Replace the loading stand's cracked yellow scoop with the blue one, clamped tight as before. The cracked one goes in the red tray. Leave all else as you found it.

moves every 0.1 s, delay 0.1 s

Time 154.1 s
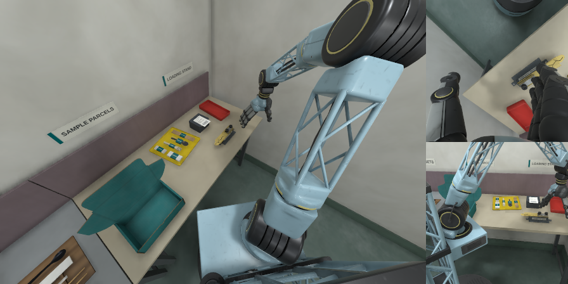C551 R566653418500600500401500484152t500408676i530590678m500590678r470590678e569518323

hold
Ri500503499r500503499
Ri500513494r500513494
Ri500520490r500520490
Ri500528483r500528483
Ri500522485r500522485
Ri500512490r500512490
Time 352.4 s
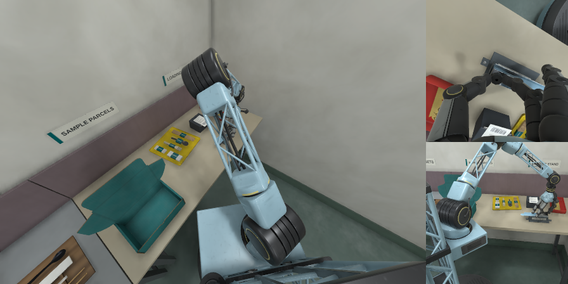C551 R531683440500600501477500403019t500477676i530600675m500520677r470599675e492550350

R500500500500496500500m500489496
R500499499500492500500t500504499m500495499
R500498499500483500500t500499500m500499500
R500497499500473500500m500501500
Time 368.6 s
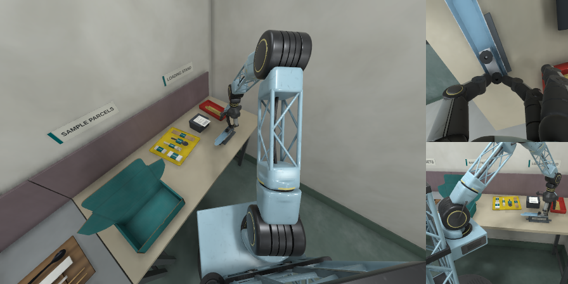C551 R531683440500600500461500592019t500477676i530599675m500520678r470595676e542537354

R499500499500552500500
R499500499500552500500
R499501499499551501500
R499500499499551501500
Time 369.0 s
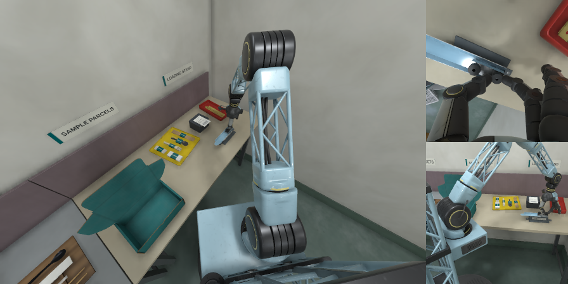C551 R531683440500600500534500594019t500477676i530599675m500520678r470595676e531537353

R499500499499552500500
R499501499500552500500
R499501499500551500500
R499500500500551500500
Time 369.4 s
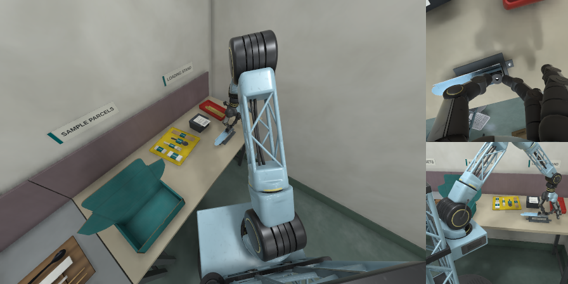C551 R531683440500600500589500546019t500478676i530599675m500520678r470595676e522538352

R499501500499552500500
R500501499499552500500
R500501500499551500500
R500500500500551500500
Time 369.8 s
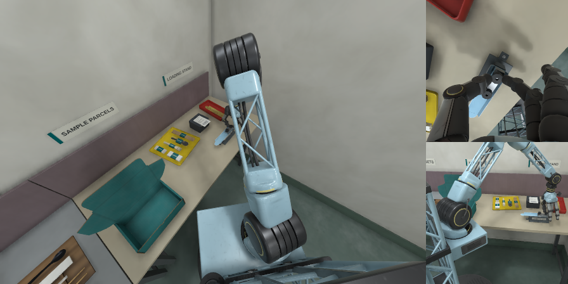C551 R531683440500600500597500474019t500478676i530599675m500520678r470595676e512541352

R500501499500550500500
R500501499500550500500
R500501500499549500500
R500501500499549500500
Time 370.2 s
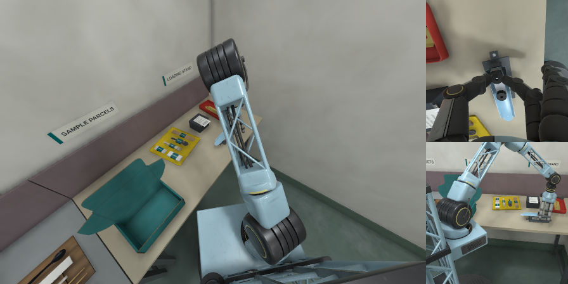C551 R531683440500600501555500416019t500478676i530599675m500520678r470595676e502544351

R500501500499549500500
R500501499500548500500
R500501499500534500500
hold
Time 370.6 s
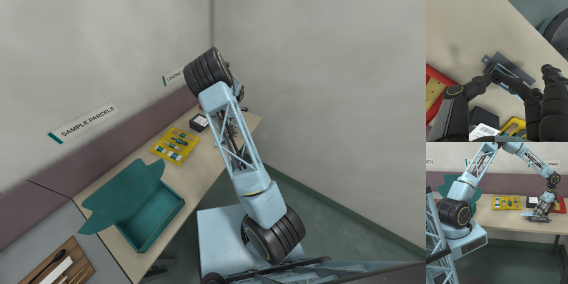C551 R530683440500600500488500401019t500477676i530599675m500520678r470595676e493549351

hold
hold
R501500499500496500500t500505498m500492497
R501499499500492500500t500501500m500499500
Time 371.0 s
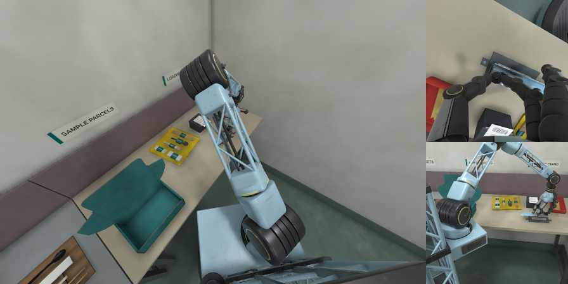C551 R530683440500600500475500403018t500477676i530599675m500519678r470595676e491550351

R501498499500483500500t500499500m500501500
R501497500500474500500
R501497500500465500500t500500499m500501500
R500498500500459500500t500500499m500501500
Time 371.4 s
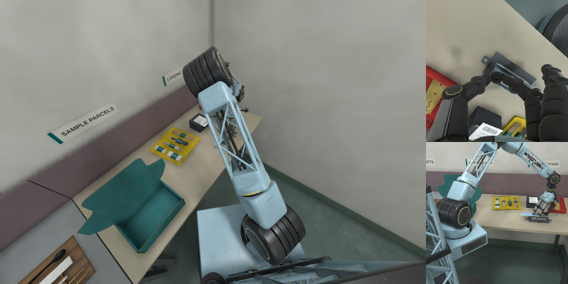C551 R531683440500600500497500400022t500475676i530599675m500521678r470595676e494548350

R500500500500457500500t500496500m500504500
R500501500500457500500t500495500
R500501500501457500500t500497500i500506497m500504500r500507497
R500502500501457500500i500514491r500517491
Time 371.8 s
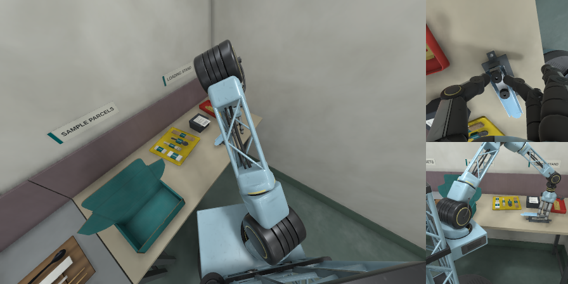C551 R530683440500600500554500416028t500473676i530599675m500524678r470595676e502544351

R500502500501457500500i500514491r500518489
R500502500500459500500i500513491r500515490
R500501500500474500500i500513490r500513490
R500500500500490500500i500510492r500511491
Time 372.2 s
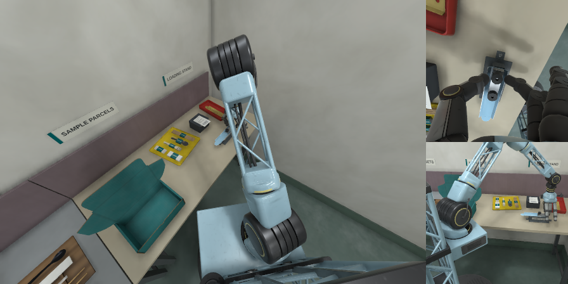C551 R530684440500600500593500463031t500472676i530613666m500526678r470612667e510541352

Ri500507494r500508493
Rr500505496
Rt500501500i500502498m500498500
Rt500504500m500495500
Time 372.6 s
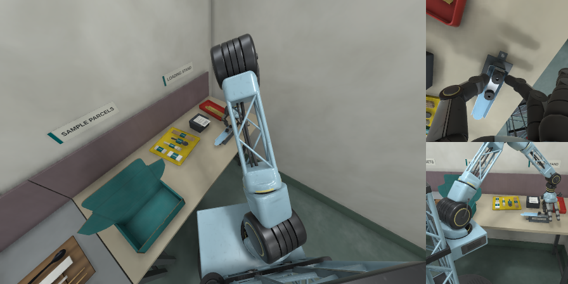C551 R530684440500600500596500471031t500472676i530624658m500526678r470624657e512541352

R500499500500501500500
Rt500504500m500495500
R500500500500502500500t500504500m500495500
R500500500500504500500t500504500m500499500
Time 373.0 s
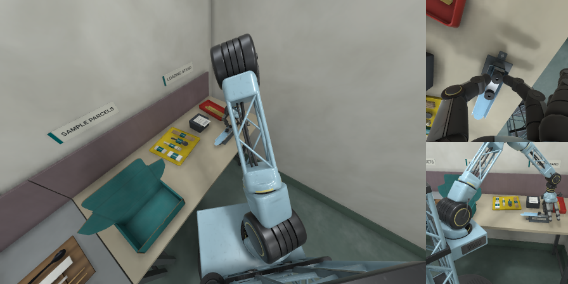C551 R531684440500600500596500470023t500475676i530624657m500522678r470625657e512541352

R500500500500507500500t500499500m500498499
R500500500500515500500t500508497i500497503m500484494r500498502
R500500500500523500500t500518493i500493506m500469486r500494505
R499500500500526500500t500526488i500493506m500461479r500492506
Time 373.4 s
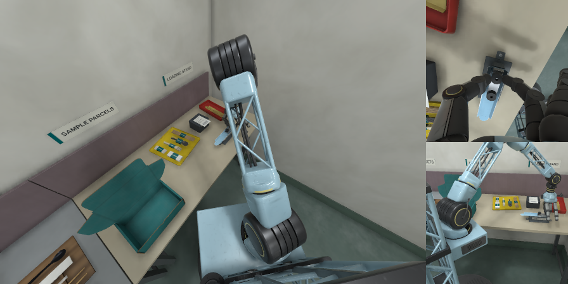C551 R531684440500600500590500456020t500477675i530624658m500520678r470624658e510541352

R500500500500526500500t500525489i500492506r500492506
R500500500500526500500t500525489i500492506m500461480r500492506
R500500500500526500500i500492506r500492505
R500500500500526500500i500492505r500492505
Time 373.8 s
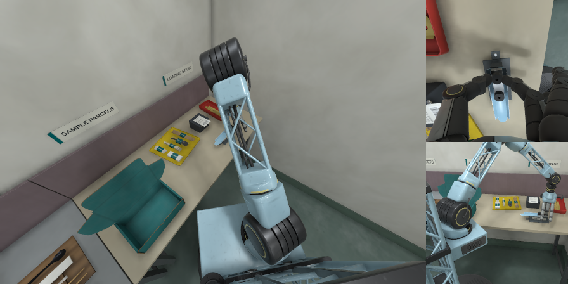C551 R531684440500600500567500426018t500478675i530614666m500519678r470614666e505543351

R500500500500525501500i500492505r500492505
R500500500500519501500i500492505m500461479r500492505
R501500500500492500500i500492505r500492505
Ri500493504r500492504
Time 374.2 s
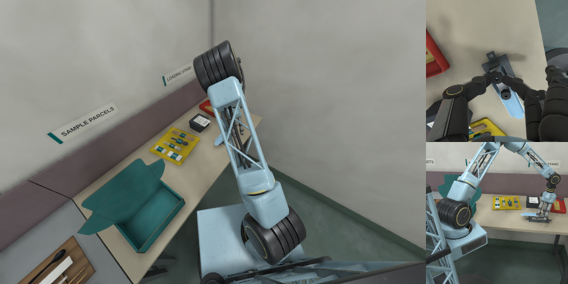C551 R530684440500600500544501410018t500478675i530605671m500520678r470605671e501545351

Ri500496502r500493503
hold
Ri500498500r500496502
Rt500514495i500499500m500477491r500499501
Rt500501500i500501500m500498500r500502499
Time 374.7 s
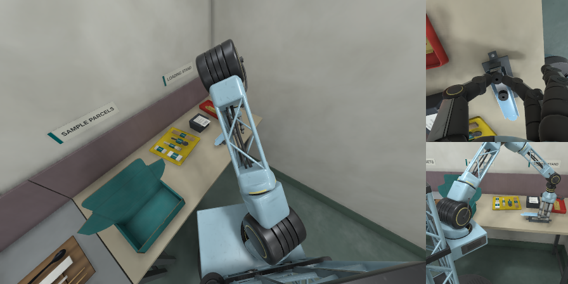C551 R531684440500600500555500417018t500478675i530598675m500519678r470595676e502544351

R500500500t500499500m500501500
Rr500502499
Rt500500499m500500499
Rt500499499m500500499
R500495500t500496500m500503500
R500484500t500490500i500512492m500509500r500513493
R500473498500498500500t500487500i500514491m500513500r500519489
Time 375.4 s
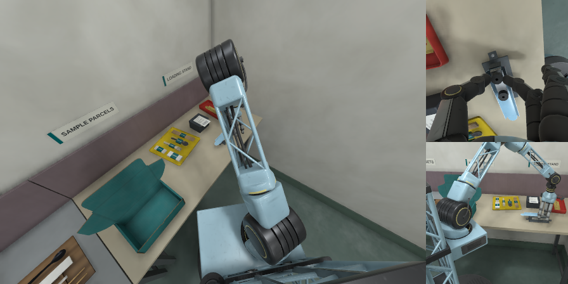C551 R531683440500600500555500417024t500475675i530599675m500522678r470598675e503544351

R500466495500494500500t500487500i500515490m500513500r500519488
R501464490500488499500t500488500i500515489m500512500r500514490
R502465485500483500500t500488500i500512491m500511500r500509492
R502467479500481500500t500488500i500508493m500511500r500506495
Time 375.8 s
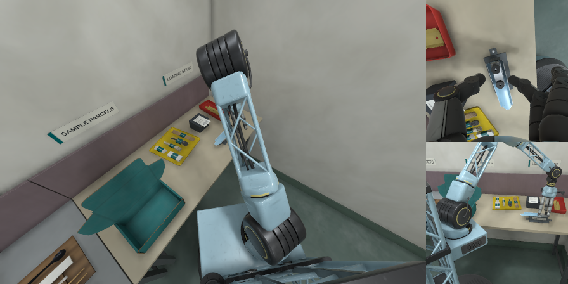C551 R531671438500600501562500422052t500461675i530616664m500536678r470618663e504537344

R502469477499480500500t500488500m500511500
R501471476499482499500t500492500i500502498r500502498
R501475479499486500500
R501482484499491500500
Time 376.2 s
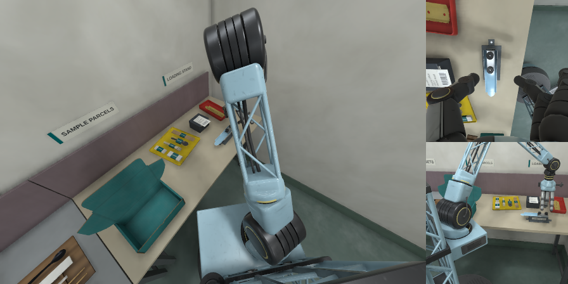C551 R531658429500600501581500442076t500449675i530624658m500549678r470624657e510526333

Rr500504496
R500499499500499500500r500505496
R500500501
R500499500500500500500r500503497
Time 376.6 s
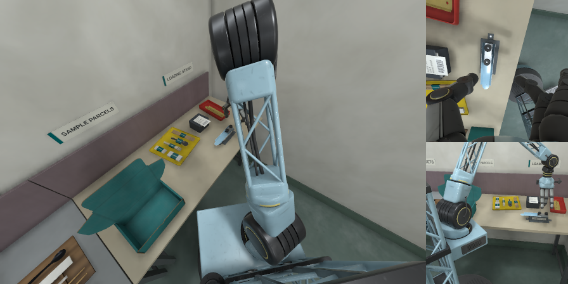C551 R532653425500600500586500448079t500447675i530625657m500550678r470622659e512522328

hold
hold
hold
R500500500
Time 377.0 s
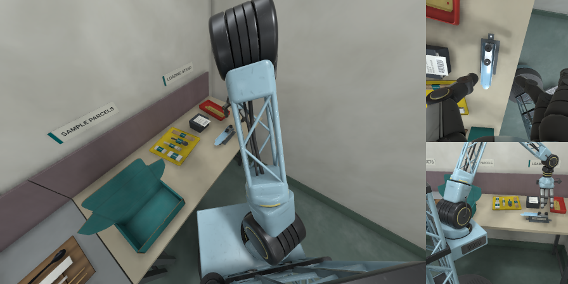C551 R531653425500600500586500449080t500447675i530625657m500550678r470625657e512522328

hold
hold
hold
hold
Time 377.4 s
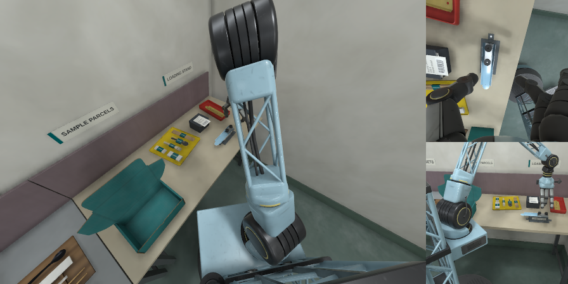C551 R531653425500600500586500448080t500447675i530625657m500550678r470625657e512522328

hold
hold
hold
hold
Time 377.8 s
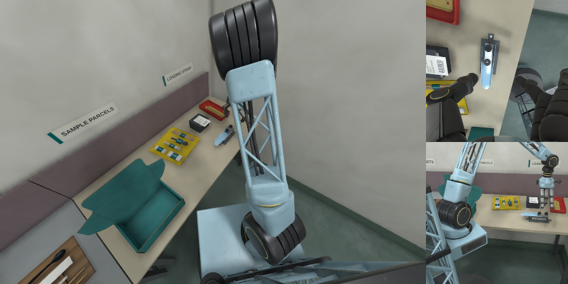C551 R531653425500600500586500448080t500447675i530625657m500550678r470625657e512522328

done
